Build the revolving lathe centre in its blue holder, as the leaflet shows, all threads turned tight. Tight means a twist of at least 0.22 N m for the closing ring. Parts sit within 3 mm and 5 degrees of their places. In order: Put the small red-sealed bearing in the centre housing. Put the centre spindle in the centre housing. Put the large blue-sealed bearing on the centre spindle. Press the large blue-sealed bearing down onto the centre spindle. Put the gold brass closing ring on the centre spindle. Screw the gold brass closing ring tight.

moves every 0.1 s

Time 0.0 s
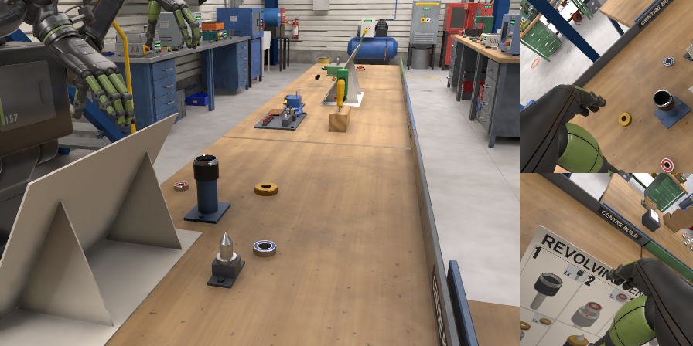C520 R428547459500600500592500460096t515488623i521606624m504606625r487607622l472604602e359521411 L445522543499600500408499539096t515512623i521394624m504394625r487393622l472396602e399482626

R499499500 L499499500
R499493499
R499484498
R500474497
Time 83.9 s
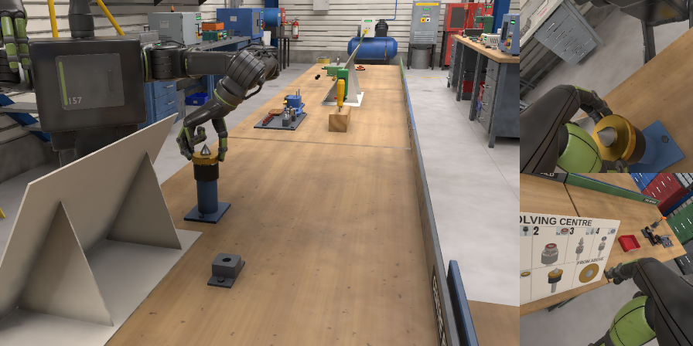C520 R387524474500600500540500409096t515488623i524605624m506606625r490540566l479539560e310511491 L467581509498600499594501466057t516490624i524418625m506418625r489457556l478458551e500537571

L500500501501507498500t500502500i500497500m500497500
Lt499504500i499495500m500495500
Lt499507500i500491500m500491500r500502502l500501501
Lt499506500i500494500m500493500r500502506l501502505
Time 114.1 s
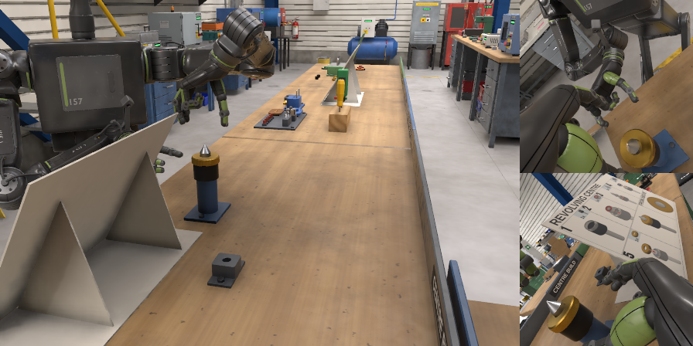C520 R444587515594518471471500404077t515501624i523593626m506593625r490540566l478539559e347605518 L467561509499600500593501464084t515503625i523404625m506404626r490460566l478461559e497534566

done
